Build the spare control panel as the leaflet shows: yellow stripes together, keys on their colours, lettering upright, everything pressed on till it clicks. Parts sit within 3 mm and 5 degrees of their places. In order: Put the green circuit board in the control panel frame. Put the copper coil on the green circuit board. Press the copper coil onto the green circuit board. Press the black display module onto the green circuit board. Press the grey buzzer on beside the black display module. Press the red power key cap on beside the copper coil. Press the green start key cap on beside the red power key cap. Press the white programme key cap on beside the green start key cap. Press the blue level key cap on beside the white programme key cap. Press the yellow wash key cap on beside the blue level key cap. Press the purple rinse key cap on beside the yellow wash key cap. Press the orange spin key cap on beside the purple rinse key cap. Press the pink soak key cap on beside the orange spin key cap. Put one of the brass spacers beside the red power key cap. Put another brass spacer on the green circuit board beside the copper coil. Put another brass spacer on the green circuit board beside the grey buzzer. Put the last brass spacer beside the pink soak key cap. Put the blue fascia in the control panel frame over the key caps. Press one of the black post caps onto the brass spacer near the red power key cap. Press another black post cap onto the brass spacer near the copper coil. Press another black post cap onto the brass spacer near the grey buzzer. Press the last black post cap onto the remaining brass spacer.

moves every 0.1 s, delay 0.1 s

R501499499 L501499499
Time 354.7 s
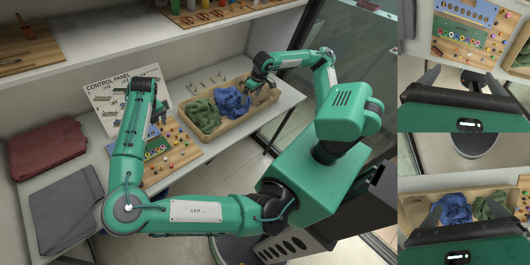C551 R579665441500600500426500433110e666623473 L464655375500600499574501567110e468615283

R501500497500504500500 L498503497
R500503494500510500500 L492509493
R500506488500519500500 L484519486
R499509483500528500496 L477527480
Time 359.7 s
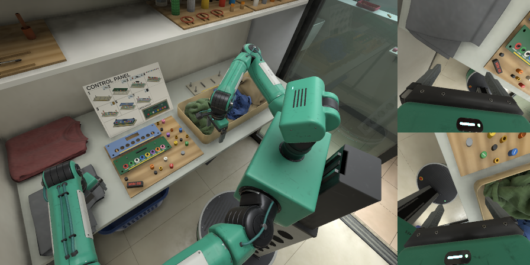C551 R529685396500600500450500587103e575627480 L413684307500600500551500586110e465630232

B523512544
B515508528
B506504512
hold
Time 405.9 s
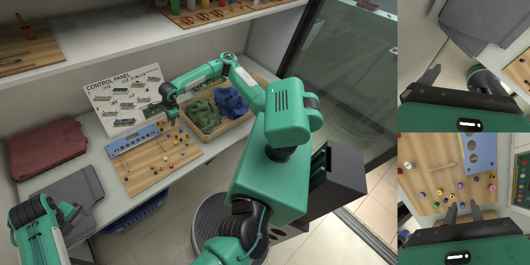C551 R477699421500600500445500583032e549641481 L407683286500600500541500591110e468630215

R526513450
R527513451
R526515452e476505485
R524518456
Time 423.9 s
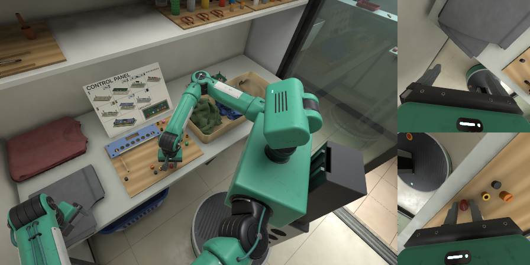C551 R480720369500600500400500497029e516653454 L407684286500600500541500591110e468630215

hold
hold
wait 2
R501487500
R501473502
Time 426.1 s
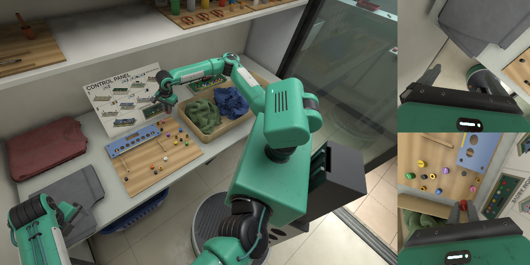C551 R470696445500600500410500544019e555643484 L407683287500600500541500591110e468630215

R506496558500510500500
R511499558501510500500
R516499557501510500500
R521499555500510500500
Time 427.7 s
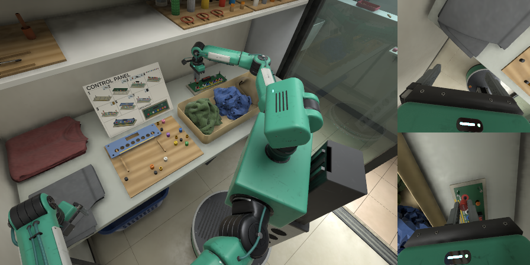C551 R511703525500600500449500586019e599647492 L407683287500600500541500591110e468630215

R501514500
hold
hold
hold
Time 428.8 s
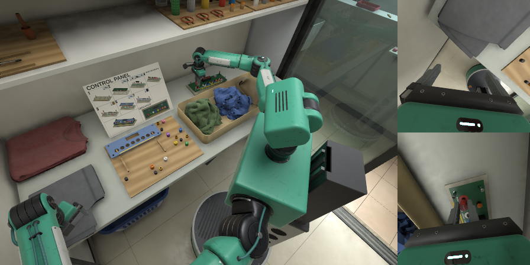C551 R512710526500600500452500588019e600649492 L407683287500600500541500591110e468630215

R501503499500501500500
R502507499e498499501
R502509499500501500500e498500500
R502507499e498500501
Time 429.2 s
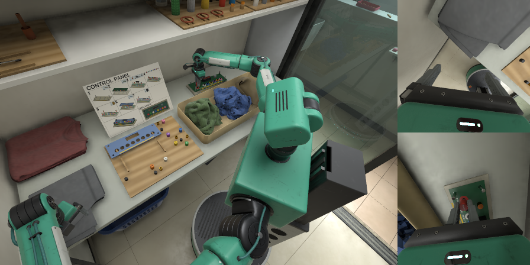C551 R513712526500600500453500588019e599649492 L407683287500600500541500591110e468630215

R501507499
R500506499
R501506499
R501506499
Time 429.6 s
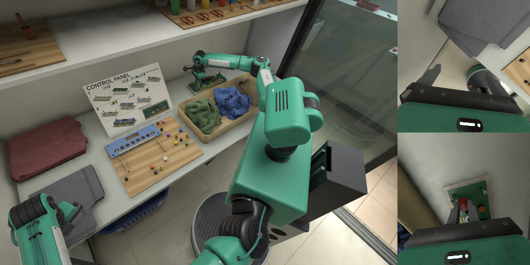C551 R513715526500600500454500589019e599649492 L407683287500600500541500591110e468630215

R501507499
R501509499
hold
R501508499
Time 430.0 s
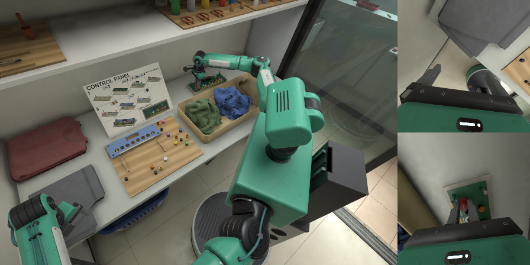C551 R513715526500600500454500589019e599650492 L407683286500600500541500591110e468630215

R501505499
R501502499
R501499499
R501497499
R501496499
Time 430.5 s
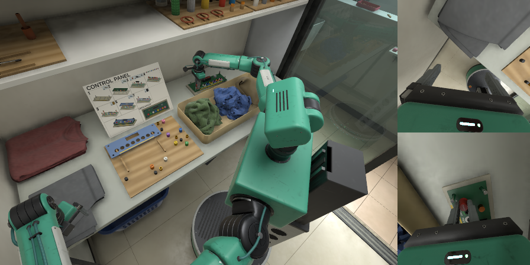C551 R513715526500600500454500589019e599650492 L407684287500600500541500591110e468630215

hold
hold
hold
hold
hold
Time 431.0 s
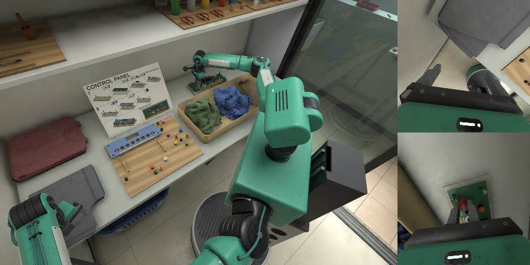C551 R513715526500600500454500589019e600650492 L407683287500600500541500591110e468630215

R501500499
R501502499500500500511
R501502499
hold
hold
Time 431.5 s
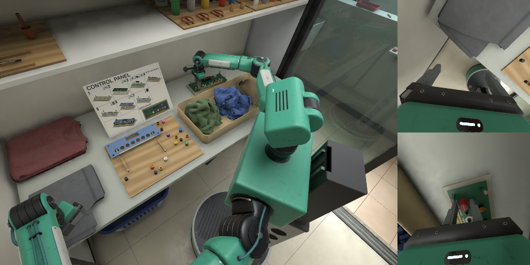C551 R513715526500600500454500589030e600650492 L407683287500600500541500591110e468630215

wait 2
R500487499
R500473499501501500500
R499457498501507500500
R497449496500513500500
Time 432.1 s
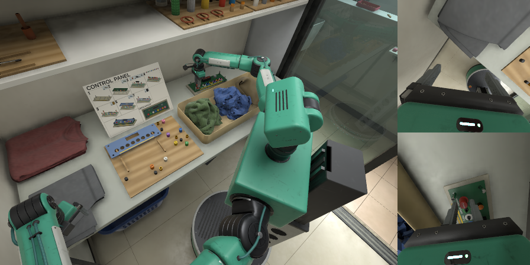C551 R512712526500600500454500589030e600649492 L407683287500600500541500591110e468630215

R489448488500518500500
R479455480500521499500e479486500
R469468470500522499500e471488500
R463482464500522500500e469490499
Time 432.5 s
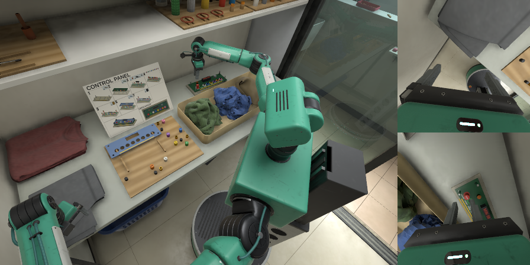C551 R508691522500600500476500597030e596644492 L407683287500600500541500591110e468630215

R460493460500522500500
R461497459500522500500
R463499456500522500500
R467500453500522500500
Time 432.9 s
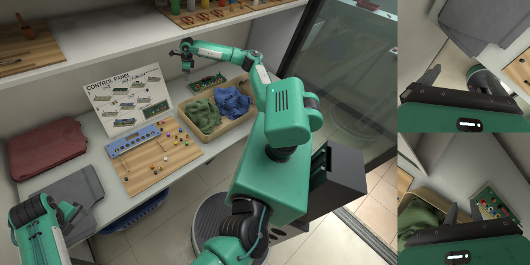C551 R492686506500600500508500600030e584641491 L407683287500600500541500591110e468630215

R473500449500522501500
R479500447500522501500e477495495
R488500445500522500500
R496502443500523500500
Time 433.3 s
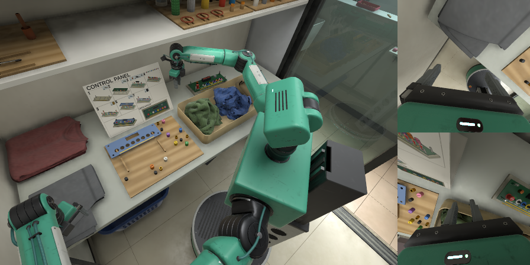C551 R480686485500600500539500592030e573640490 L407684287500600500541500591110e468630215

R503506443500523500500
R508509444500522500500
R511512445500522500500
R514514446499522500500
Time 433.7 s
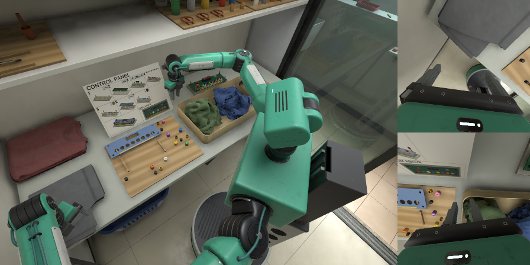C551 R479688464500600501563499577030e569639489 L407683287500600500541500591110e468630215

R516516447499522500500e491502498
R517516448500522500500e488502497
R518517448500523500500e485503496
R519518448499523500500e483505495
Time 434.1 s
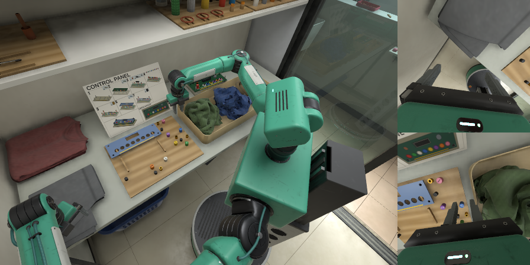C551 R486695439500600501586500550030e565640488 L407683287500600500541500591110e468630215

R519518449499522500500e481504494
R519518449500522500500
R518520451500522500500
R517522456499521500500
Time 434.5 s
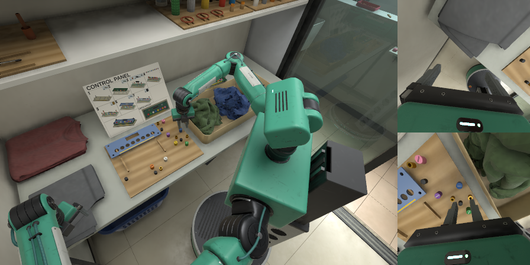C551 R493703418500600501598500520030e557642485 L407684287500600500541500591110e468631215

R513522469499516500500
R507520484500511500500
R503512494500506500500
R502504499
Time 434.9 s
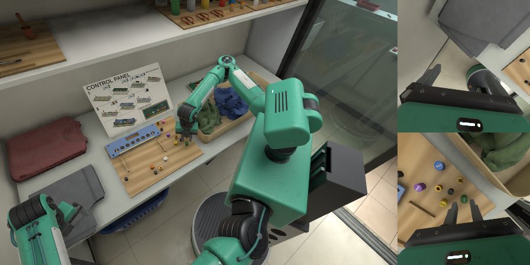C551 R498712404500600501600500497030e549646481 L407684286500600500541500591110e468630215

hold
hold
hold
hold
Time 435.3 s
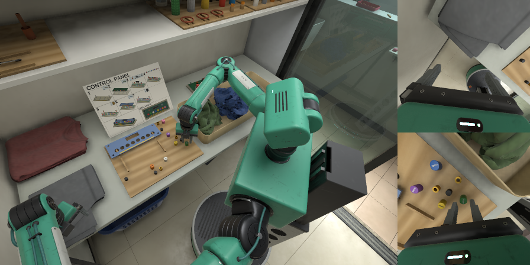C551 R498714404500600500600500495030e548647481 L407684286500600500541500591110e468630215

hold
R502500501
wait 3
R501504502
R500510503
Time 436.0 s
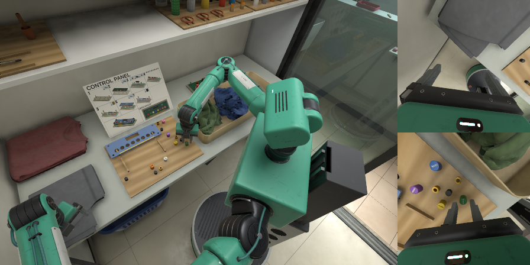C551 R498714404500600500600500495030e549647481 L407683286500600500541500591110e468630215

R501513502
R501513501
R501510500
R501506500
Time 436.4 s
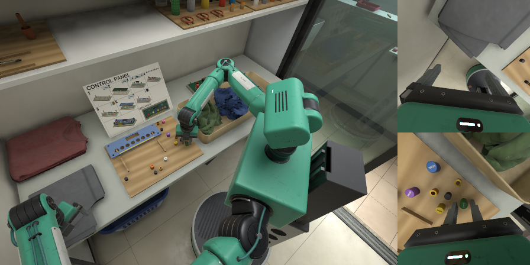C551 R498719405500600500600500495030e549650481 L407684287500600500541500591110e468630215

hold
hold
R501499500500499500470
hold
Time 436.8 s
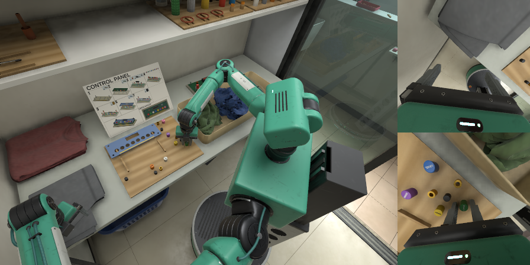C551 R498720405500600500600500495030e549651481 L407684286500600500541500591110e468630215

hold
hold
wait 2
R501488501
R501475501500499500500e502486501
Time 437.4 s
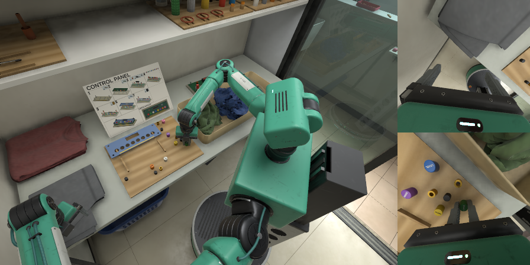C551 R498720405500600500600500496019e549651481 L407684286500600500541500591110e468630215

R500461502500493500500e503476501
R499453504500485500500
R495449511500479500500
R490451520500477500500
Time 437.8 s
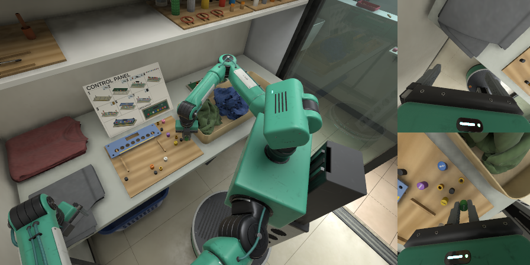C551 R498706405500600500600500506019e550643482 L407684286500600500541500591110e468631215

R485463531499476500500
R479476540500476500500
R476488546500476500500
R475495549500476500500e509502504
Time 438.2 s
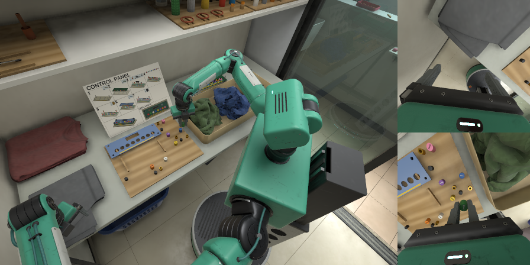C551 R491690417500600500592500539019e556637484 L407683286500600500541500591110e468631215

R478500550500476500500e509502504
R481501551501476501500
R485501553501476501500
R489500554500476501500
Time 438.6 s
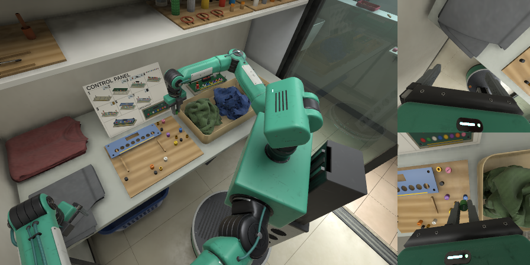C551 R482689435501600499576500565019e561638486 L407683287500600500541500591110e468630215

R497500555500476501500
R504500555501476501500
R511501554501476500500
R517503552500476500500
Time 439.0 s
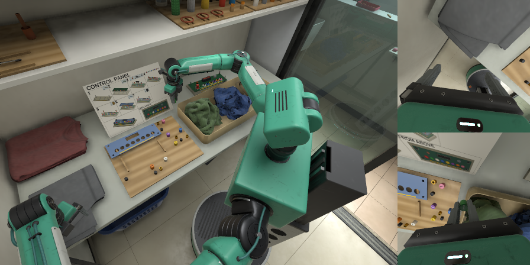C551 R479689460500600500546500589019e568641488 L407684287500600500541500591110e468630215

R522505550500476500500e528504506
R525506549500476500500e529502505
R527507548500476500500
R529509546500476500500
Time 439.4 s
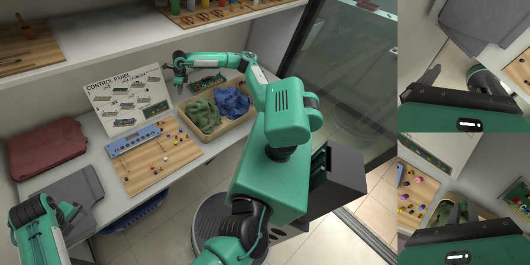C551 R487691482500600500513500599019e580642491 L407683287500600500541500591110e468630215

R530509545500476500500
R531509544500476500500
R532510544501476500500
R532510544501476500500
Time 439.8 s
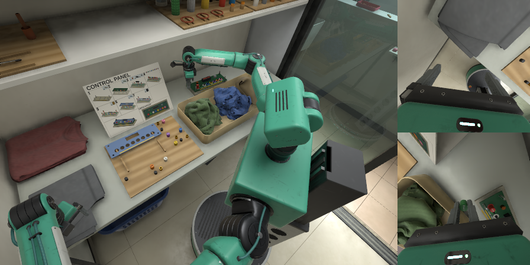C551 R497695499500600499483501598019e591645492 L407683287500600500541500591110e468630215

R532510544500476500500
R532511543500476500500
R530515540500477500500e514502498
R526519535500478500500e510502499
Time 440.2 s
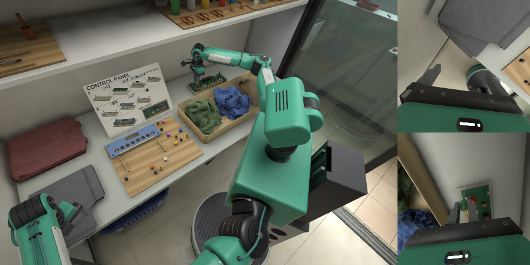C551 R512700520500600500447501585019e601648492 L407683287500600500541500591110e468630215

R517521523500483500500
R509519510501488500500
R503511502501494500500
R502503500
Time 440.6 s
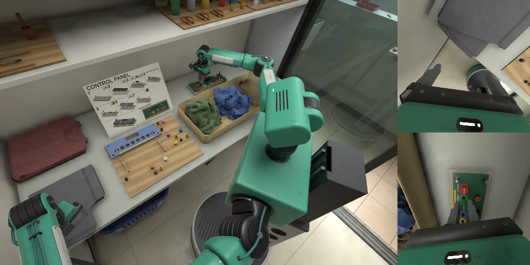C551 R519709530500600500427501569019e604649492 L407683287500600500541500591110e468630215

hold
hold
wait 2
R500498498
hold
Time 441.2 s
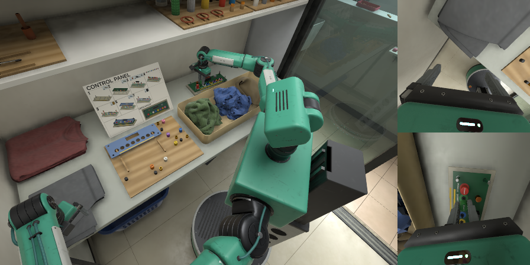C551 R519710531500600500426500567019e604649492 L407683287500600500541500591110e468630215

R500498498
hold
hold
hold
R500503499500499501500
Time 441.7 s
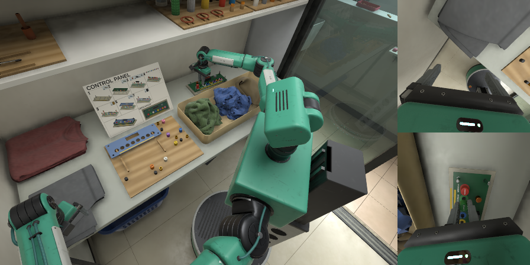C551 R519710530500600500426500567019e604649492 L407683287500600500541500591110e468630215

R500508499
R501509499
R501507499
R500506499
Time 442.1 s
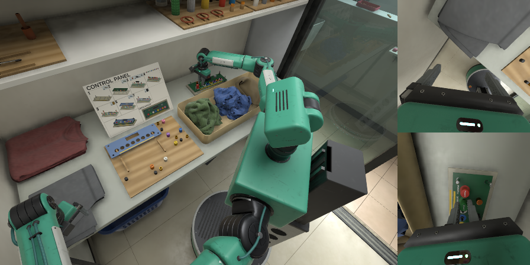C551 R519713530500600500426500567019e604650492 L407683287500600500541500591110e468630215

R500506499
R501506499
R501506499
R501507499
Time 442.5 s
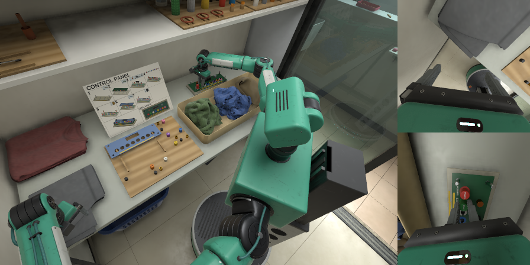C551 R519715530499600500426499567019e604650492 L407683287500600500541500591110e468630215

R501508499
R501508499
R501507499
R501505499
R501502499
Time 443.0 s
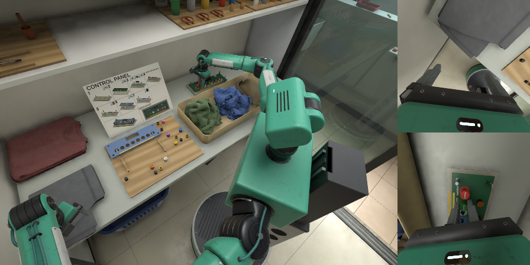C551 R519715530499600501426499567019e604650492 L407683286500600500541500591110e468630215

R501499499
R501497499
R501496499
hold
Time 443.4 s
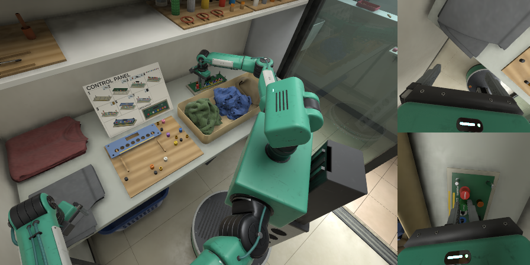C551 R519715530500600500426500567019e604650492 L407683287500600500541500591110e468630215

hold
hold
R500500499
R500502499500500499511
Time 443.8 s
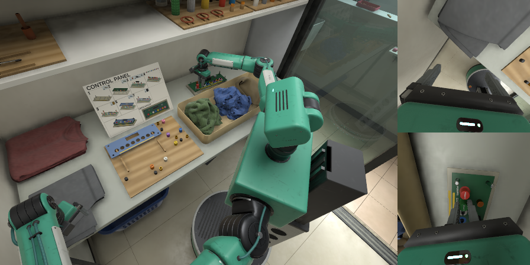C551 R519715530499600500426500567019e604650492 L407683287500600500541500591110e468630215

hold
hold
hold
R501497499
R501487499
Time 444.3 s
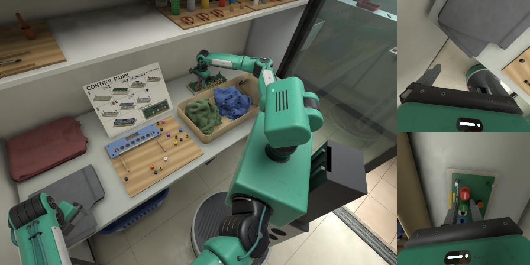C551 R519716530500600500426500567030e603650492 L407683287500600500541500591110e468630215

R500473499
R497460495500496501500
R492453488500491500500
R482460476500487500500e488488500
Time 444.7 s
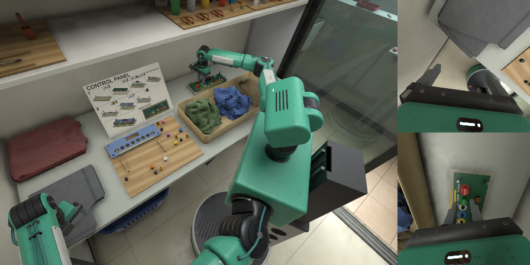C551 R518706530500600500424500565030e604649492 L407683287500600500541500591110e468630215

R472472464500486500500
R466485457500485500500
R465494454500485500500
R465499454500485500500
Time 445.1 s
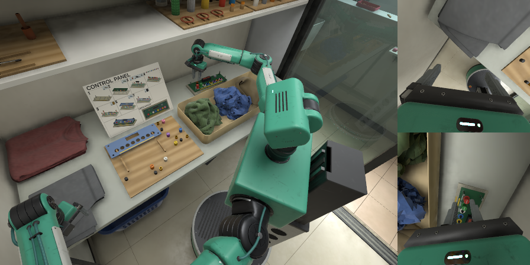C551 R508694516500600500413500549030e598645492 L407683287500600500541500591110e468631215

R465500454500485500500
R465499454499485500500
R465499453499485500500
R465499453500485500500e462495495
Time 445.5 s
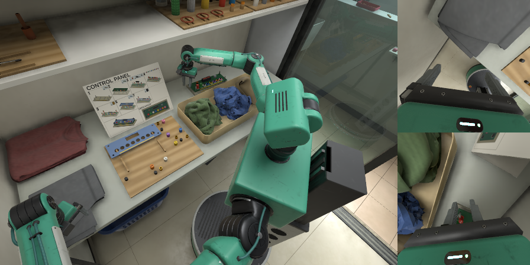C551 R493694497500600500404500529030e586645492 L407683287500600500541500591110e468631215

R466500453500485500500
R468499453500485500500
R469499452499485501500
R470499450499485501500
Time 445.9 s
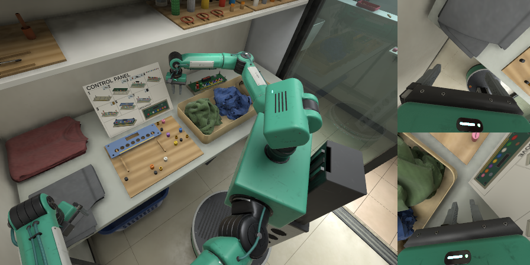C551 R479694478501600500400501508030e571643489 L407683287500600500541500591110e468631215

R473499449500486500500
R475499448500486500500
R478499447500485501500e464497485
R483501445500485501500e466496484
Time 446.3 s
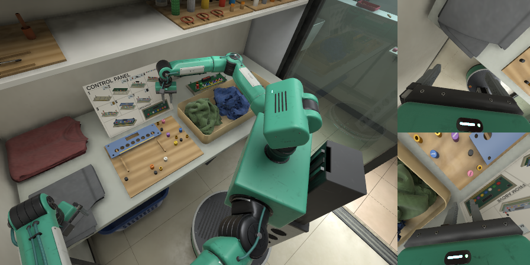C551 R467694457501600500401501487030e556643484 L407683287500600500541500591110e468631215

R488502444500485500500
R494504444499485500500
R498506444499485500500
R503509444499485500500
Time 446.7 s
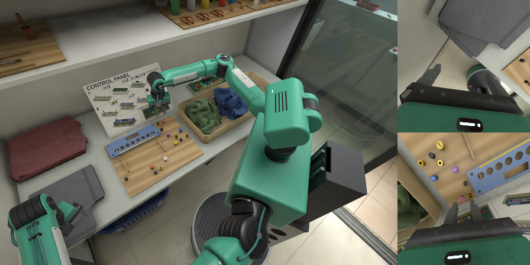C551 R461695433500600500406500465030e543642478 L407684286500600500541500591110e468630215

R507510444500485500500
R511512444500485501500
R513513445499485501500
R515514447499485500500
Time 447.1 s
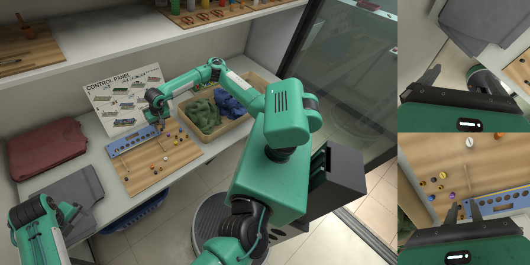C551 R463699409500600501416500446030e533644471 L407684286500600500541500591110e468630215

R516514447500485500500e475505478
R515517449500486500500
R514519454499487500500
R510520468499489500500
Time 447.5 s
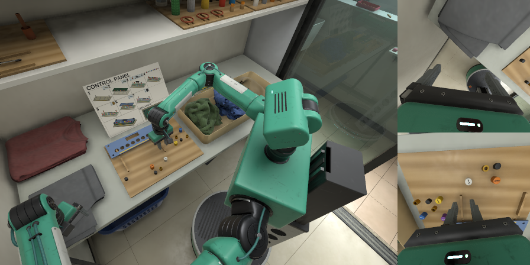C551 R469706387500600501430500429030e523647463 L407684286500600500541500591110e468631215

R507519483499492500500
R503512494
R502505499500499500500
hold
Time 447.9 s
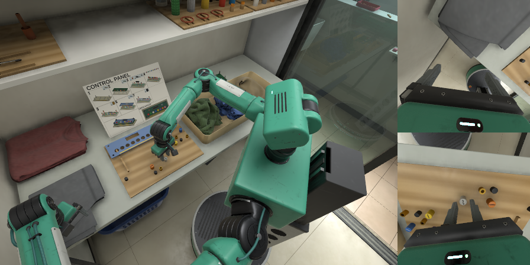C551 R472713378500600500438500421030e519651458 L407684286500600500541500591110e468631215

hold
hold
hold
R502499502
hold
